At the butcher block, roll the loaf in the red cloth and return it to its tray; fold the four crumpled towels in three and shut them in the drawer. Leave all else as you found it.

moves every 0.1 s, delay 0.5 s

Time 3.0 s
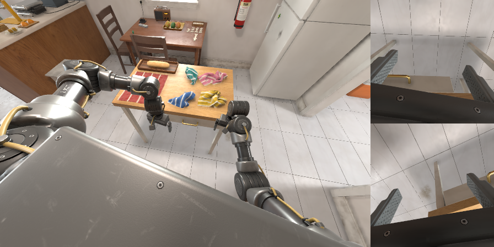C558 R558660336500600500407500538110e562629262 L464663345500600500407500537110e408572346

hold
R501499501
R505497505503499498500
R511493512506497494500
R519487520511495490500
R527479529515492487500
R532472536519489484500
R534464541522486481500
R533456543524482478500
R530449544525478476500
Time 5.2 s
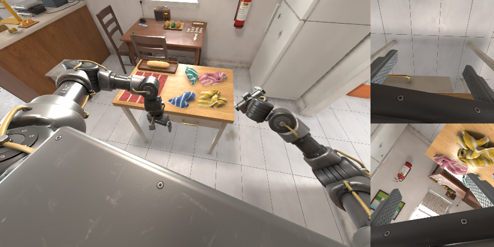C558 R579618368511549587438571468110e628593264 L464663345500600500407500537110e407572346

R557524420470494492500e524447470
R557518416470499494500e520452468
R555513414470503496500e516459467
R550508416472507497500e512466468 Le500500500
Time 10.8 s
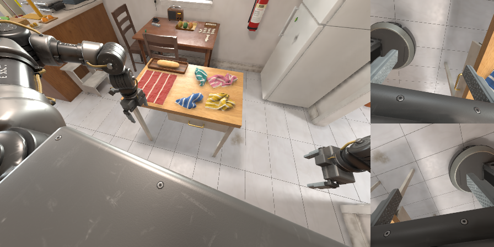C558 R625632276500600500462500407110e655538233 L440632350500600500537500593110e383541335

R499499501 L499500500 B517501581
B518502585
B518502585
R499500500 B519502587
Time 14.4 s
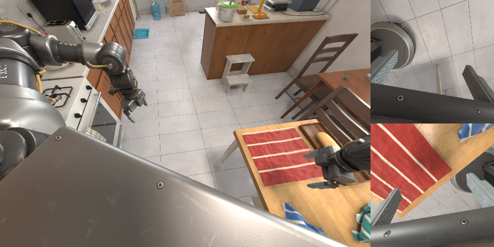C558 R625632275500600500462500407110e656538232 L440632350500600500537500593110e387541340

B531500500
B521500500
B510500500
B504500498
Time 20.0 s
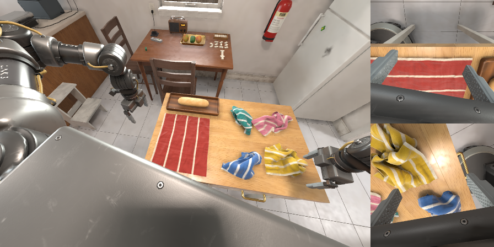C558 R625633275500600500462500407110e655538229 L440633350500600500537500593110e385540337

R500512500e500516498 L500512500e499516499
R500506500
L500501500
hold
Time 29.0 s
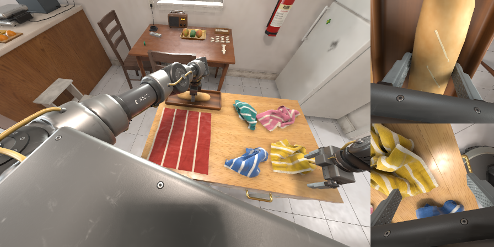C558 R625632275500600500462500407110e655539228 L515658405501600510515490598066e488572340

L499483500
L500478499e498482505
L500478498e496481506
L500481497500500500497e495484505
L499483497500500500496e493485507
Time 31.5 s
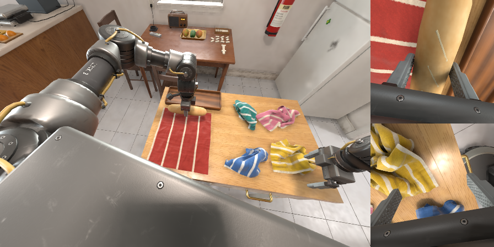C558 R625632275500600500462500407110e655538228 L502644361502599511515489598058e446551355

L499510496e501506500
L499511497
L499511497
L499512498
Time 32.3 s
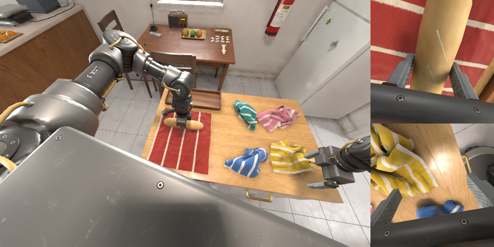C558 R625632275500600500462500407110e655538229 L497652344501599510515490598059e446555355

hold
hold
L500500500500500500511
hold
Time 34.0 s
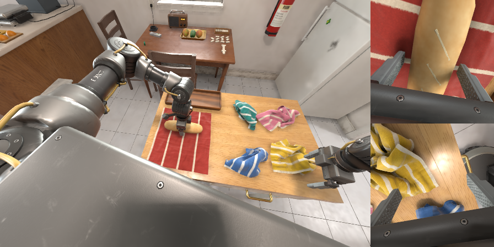C558 R625632275500600500462500407110e655538229 L497658343501599510515490598089e447560355

L500494500
L500488501
L500482501
L500477500
L500473500
L500473501
Re500501500 L501474501e500475500
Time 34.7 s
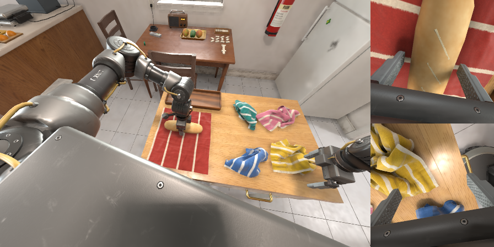C558 R625632275500600500462500407110e655538229 L497657344501599510515490598089e446559355

L500477502498502500497e499473500
L501480505496504501500
L502482510493507501497
L502485515492507502500
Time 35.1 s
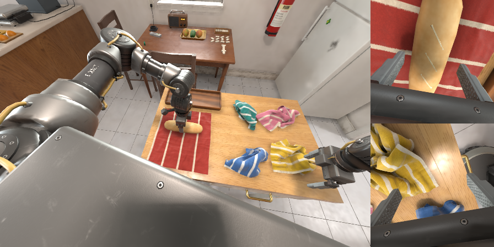C558 R625632275500600500462500407110e655538229 L497648344501599510515490598089e445553355

L502487515494506501497
L501493509
L500498502499501500497
hold
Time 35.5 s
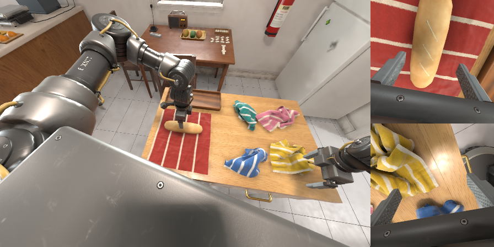C558 R625633276500600500462500407110e655539229 L497640345501600507519493598082e445545356

L500500499500500500497
L500500500
L500500500500500500497 B500500501
B500500511
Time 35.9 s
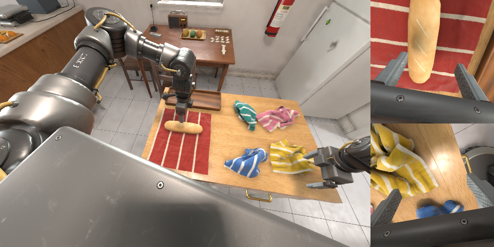C558 R625633275500600500462500407110e655539229 L498636349500600500525500597076e443542355

B500500528
L498500500 B500500546
R497499502 B500500557
B500500559
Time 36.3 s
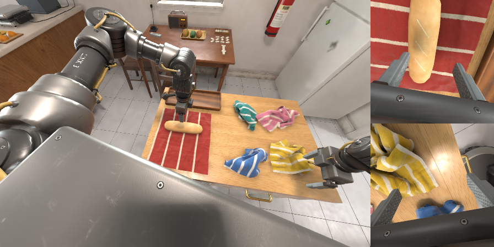C558 R625633275500600500462500407110e655539229 L498636349500600500525500597070e443542355

B500500553
B500500537
B500500517
hold
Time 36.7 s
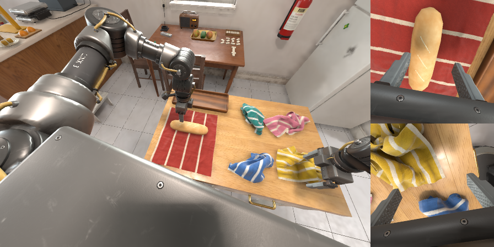C558 R625633276499600500462500407110e654539226 L498636350500600500525500597070e446542357

R502501498 L503499499
R501500499
hold
hold
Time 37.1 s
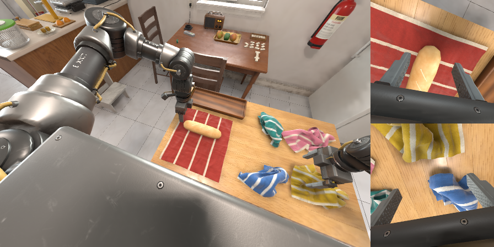C558 R625633276500600500462500407110e655539229 L498636349500600500525500597070e444542355

hold
L500500500
hold
hold
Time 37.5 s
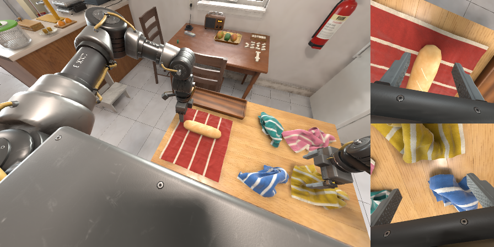C558 R625633275500600500462500407110e655539229 L498636349500600500525500597070e443542355

hold
R488499516500500500493 L502500509500501500497
R477498531500500500486 L505501517500501500494
R469498542 L507502523500502500500
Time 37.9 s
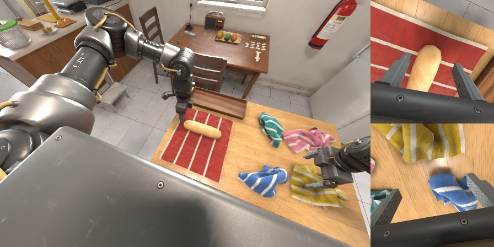C558 R625633275500600500462500407110e655539229 L498636349500600500525500597070e443542355

R469499543500500500489 L506504524500502500496
R470499542 L506503522500502500500
R470499540500500500493e477496548 L506502520500502500497
R471499538e475494545 L506503518
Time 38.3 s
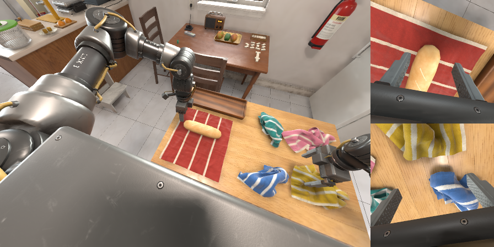C557 R621633281500600500462500407101e653539236 L499636353500600500526500597065e444542356

R471499538500499500493 L506504518500502500497
R470500538 L505505518
R470500538501500500494 L505505518501502500497
R471501537 L504506516501502500500
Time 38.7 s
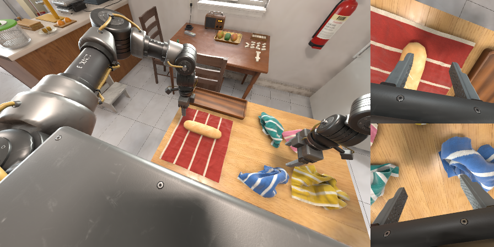C558 R611632294500600500462500407083e648538250 L501637360500600500528501596058e446542355

R470501538501500500494 L505505514501502499497
R468503540 L504505513500502499500
R465506542500500500494 L504506512500502500497
R465508542e459506534 L503508510500502500500
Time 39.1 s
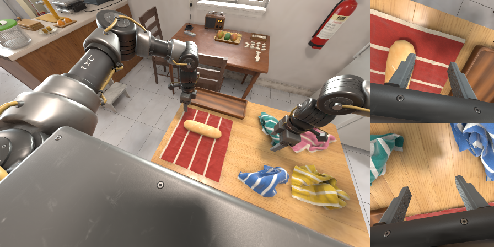C558 R600632309500600499463499407070e638536267 L504638367500600499530501595052e450543355

R466509541500500500494 L503508509500502500497
R468510539 L502507507
R469512536501500500495 L502506505500502500497
R473512533 L501507503
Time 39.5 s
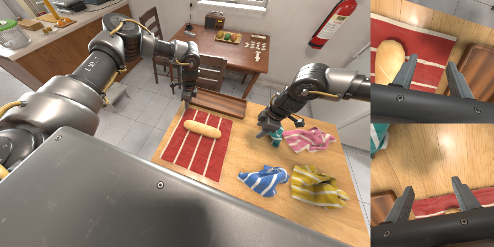C558 R587633327500600500463500407058e622539285 L505641373500600500533500594046e453545355

R477513528501500500494 L501508502500502500500
R482513522 L500508502
R487513515 L500509500
R492514509 L500510499
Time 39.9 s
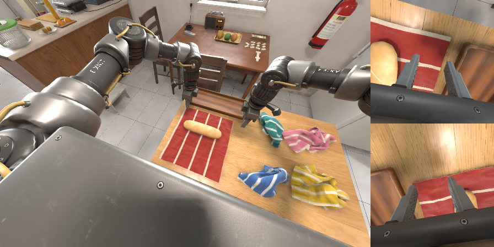C558 R574637342500600499463499407047e605543296 L506644376500600500536500593040e456547354

R495516505 L501512499
R497519503 L500513500e504505499
R498520503 L500514500
R498521502 L500514500
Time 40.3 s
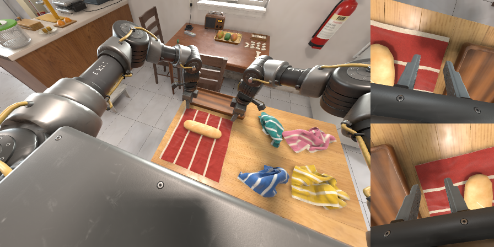C558 R567642350500600500463500407041e595547301 L507647377500600499537501593040e457549354

R498521502 L500514500
R498518501 L500512500
R500515501 L500511500
R500513500 L500509500
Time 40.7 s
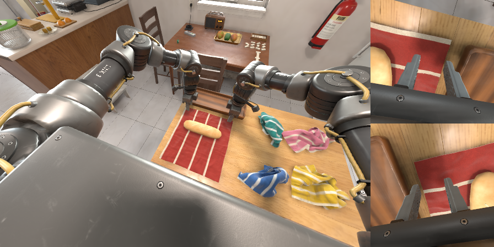C558 R565649353500600500463500407041e590552303 L506652377500600499537501593040e458552354

R500511500 L500508500
R500509500 L500507499
R500508500 L500507499
R500506500 L500506500
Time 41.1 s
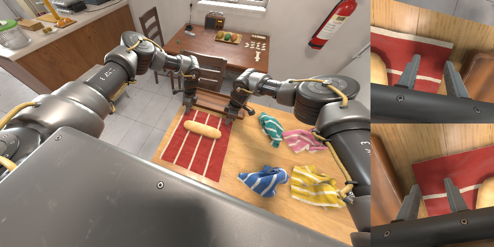C558 R564656353500600500463500407041e587558303 L507657376500600499537501593040e459556354

R500504500 L500506500
R500502500
hold
hold
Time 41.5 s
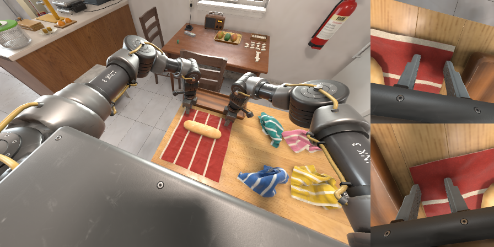C558 R565661353500600500463500407041e585561303 L507660376500600499537500593040e460558353

hold
L500500500
R500501500 L500501500
R500502500 L500502500
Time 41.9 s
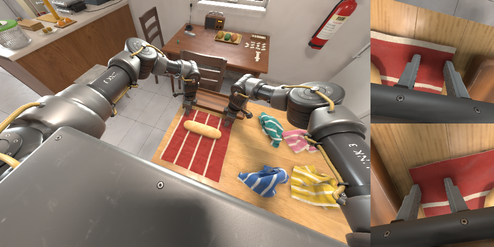C558 R564662353500600500463500407041e585563303 L506662376500600500537500593040e460560353

L500502500
hold
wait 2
R500501500 L500501499
R500502500 L500502499
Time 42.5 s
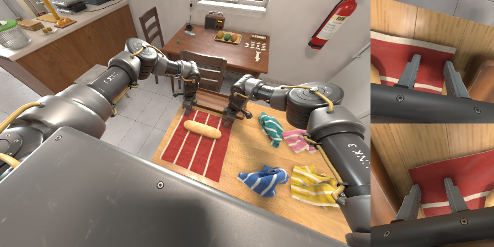C558 R564663353500600500463500407041e584563303 L507663377500600500537500593040e460560353

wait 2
R500501500500500500494 L500502500500500500495
hold
L500502500500500500495
hold
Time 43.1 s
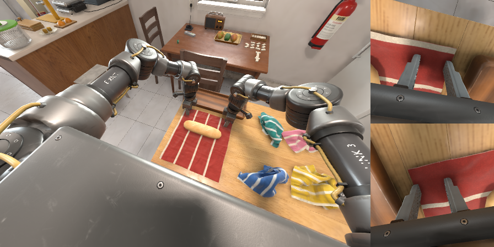C558 R564663354500600500463500407041e584564303 L507663377500600500537500593040e461560353

R500501500499500500495 L500502500500500500494
hold
hold
hold
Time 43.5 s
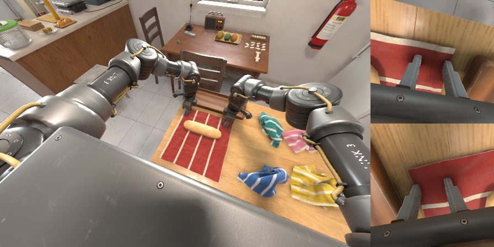C558 R564663354500600501463500407035e584564303 L507663377500600500537500593035e461560353

R501501500500500500495 L500502500499500500495
hold
R501501500
hold
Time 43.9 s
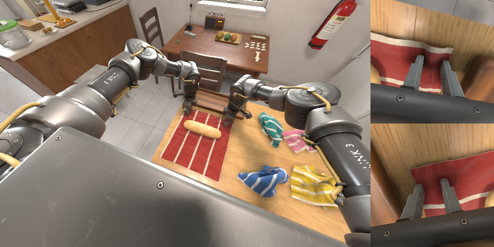C558 R564663354500600500463500407030e583564303 L507663377500600500537500593029e461560353

R501501500500500500495 L500502499500500500495
hold
hold
hold
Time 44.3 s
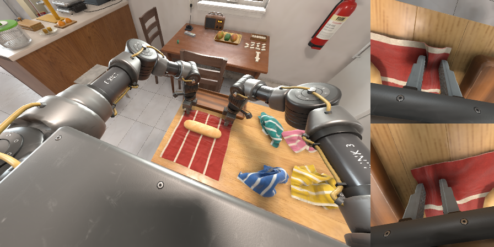C558 R564663354500600500463500407025e584564303 L507663377500600500537500593024e461560353

R500501500500500500495 L500502500500500501495
hold
hold
hold
R501501501500500500495 L499502500500500500495
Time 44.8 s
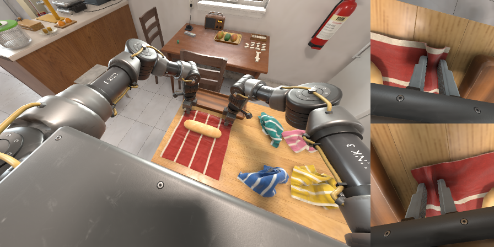C558 R564663354500600500463500407020e584564303 L507663377501600500537500593020e460560353

hold
hold
R500501500
R500501500500500499497 L500502500499500500497
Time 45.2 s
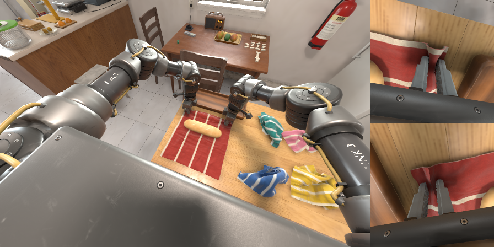C558 R564663353500600500463500407015e584564303 L507663377500600500537500593015e461560353

hold
hold
hold
R500501500500500500495 L499502500500500500495
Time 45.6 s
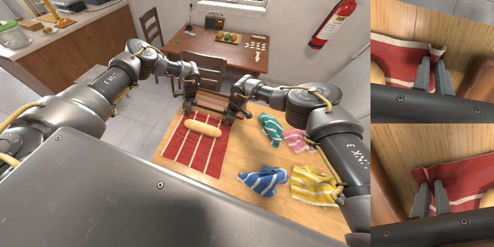C558 R564663354499600500463500407010e584564303 L507663377500600500537500593011e461560353

L499502500500500500495
hold
hold
hold
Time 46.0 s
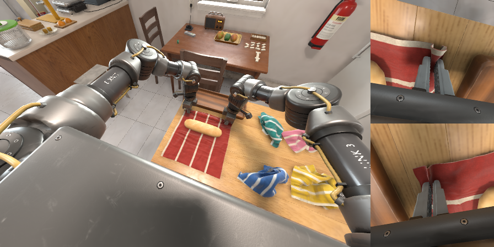C558 R564663354500600500463500407005e584564303 L507663377500600500537500593009e461560353

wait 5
R501498501502500499500 L500498500502500499500
R501494501505500498500 L500494500505500498500
R500490501506500498500 L499491500507500498500
R499488499507500498500 L499489499507500498500
R500488498507500498500e514486499 L499488499506500498500
R500488498507500497500e513485497 L499488498506500497500
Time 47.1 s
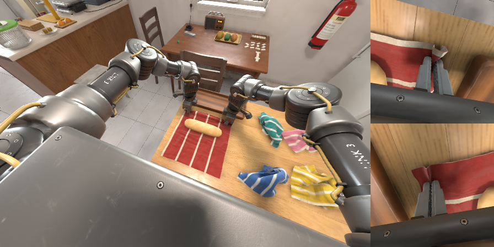C558 R564663353500600500463500407002e584564303 L507663377500600500537500593007e461560353

R499488498508500497500 L499488498508500496500
R498487497510500496500 L499487497510500496500
R498487496511500496500 L499486496511500496500
R498486494512500495500 L498486494512500496500
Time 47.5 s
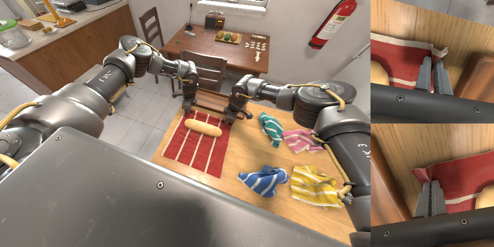C558 R564660353503600507463507407002e589561302 L507660376503600507537492593007e456558354

R498487493511500495500 L497487493512500495500e486491501
R497487492511500495500 L497488493511500495500
R497488492511500496500 L496488492511500495500
R497488491512500496500 L496488490511500496500
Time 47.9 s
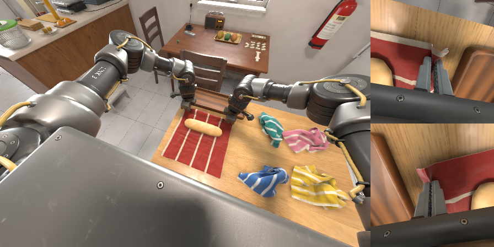C558 R564655352507598518464519409002e594556301 L506655376507598518536481591007e450555355

R497489489512500495500 L495488489511500496500
R496489488511500495500 L496489488511500496500
R495491487511500495500 L495491488511500496500
R495493487511500495500 L494494487511500496500
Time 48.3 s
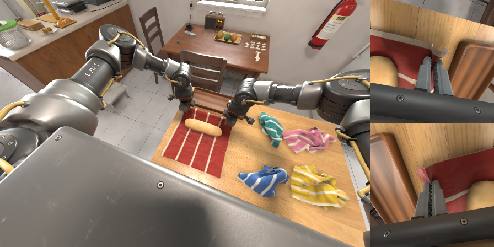C558 R563650350513594532465535413002e597552300 L505650373513594533535465587007e444551356

R494496487510500495500 L495496487510500496500
R494498487509500496500 L495498486509500496500
R495499486508501497500e477503507 L495499486509500497500
R495500485508500497500e471499509 L494500485509500497500
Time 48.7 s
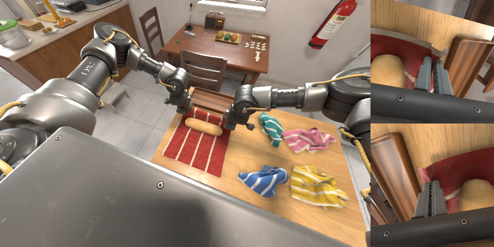C558 R562646346518587546468550419002e598550300 L504646369519587546532451581007e442551356

R494500485508500496500e459497510 L494500485508500497500
R494500486508500496500e453497510 L494502484508500497500e547504495
R494501486507501497500e452497508 L494505483506500498500e573493488
R495502486506501497500e452500506 L496503487506500498500e593488479
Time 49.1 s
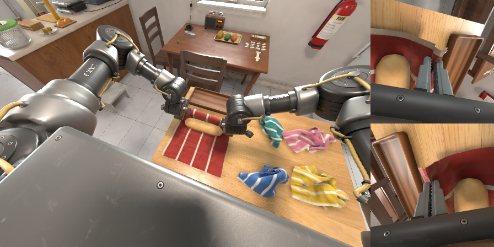C558 R560644341523579557471562427002e593551302 L502644364523579557529438573007e443553356

R496504486506500498500e448500503 L497500493504499499500e577489478
R496505487505500498500e445500501 Le546492482
R497503492e461498498
hold
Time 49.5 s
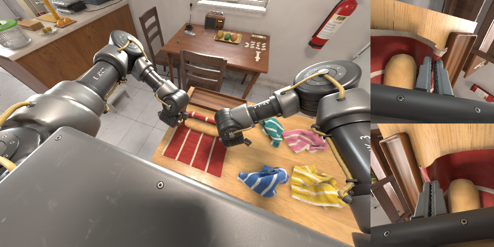C558 R557643336526571565474570434002e579551305 L499644358527571565526430566006e452556355

hold
R501501500
R502500499501500500500
R500500499
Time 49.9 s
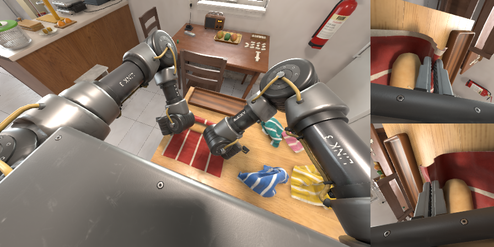C558 R555645330528565571476576440002e556550307 L498644355528567569525426562006e479552348

hold
R499500501500500500500
hold
hold
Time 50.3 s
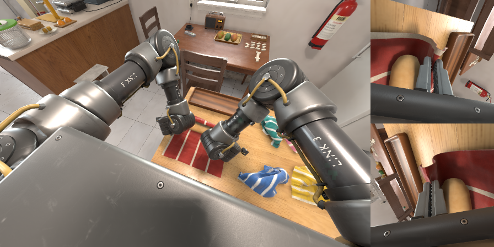C558 R555645330528565571476576440002e555550307 L498645355528567569525426562006e480552347

hold
hold
hold
hold
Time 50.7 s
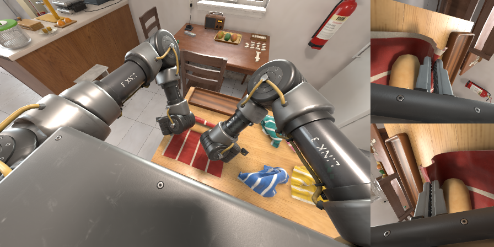C558 R555645330528564571476577440002e556550307 L498645355528567569524426562006e480552347

hold
R500499496496500502500 L497500496497500502500
R498499493492500503500 L496500491493500503500
R497499491489500504500 L494500488491500504500
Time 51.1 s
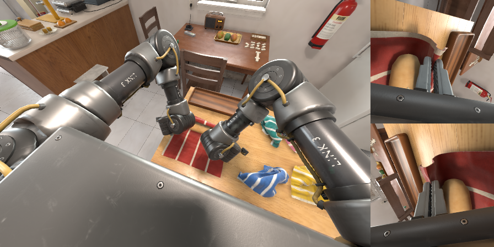C558 R555645330528564571476577440002e555550307 L498645355528567569525426562006e480552347

R496500491488500504500 L495501486490500504500
R496500490488500505500 L495501486490500504500
R496501488488500505500e534491496 L495501485490500504500e471497508
R495501487489500505500e536500496 L495502485489500504500e467502509
